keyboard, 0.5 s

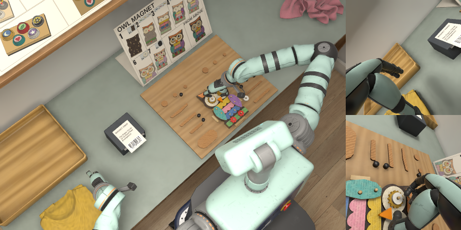R 208 1379 645, 17 98 -3, -99 17 2, 21, tips 14 16 91, 14 63 92, 5 37 62. L -211 1241 248, 1 100 0, 67 -1 -74, 81, tips 13 10 103, 18 -89 104, 3 -90 105. Base. Camera 1431, 2 93 38, 100 -2 0

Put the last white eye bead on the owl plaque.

R> d96 w9 i2 e26 j4
